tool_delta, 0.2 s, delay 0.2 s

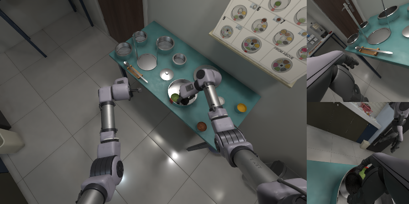R 186 821 334, 0 100 0, -98 -1 -19, 35, tips 15 11 124, 23 77 125, 5 45 63, -12 43 56, -28 40 50. L -155 782 381, -1 100 0, 27 0 -96, 96, tips 15 12 123, 26 -105 124, 5 -106 125, -16 -106 122, -40 -102 103. Base. Camera 1674, 0 93 36, 100 0 0

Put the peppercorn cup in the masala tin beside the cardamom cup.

R501501512500500500502t500499500i500501500m500500500r500499501l500500500 L500500500 B500500500
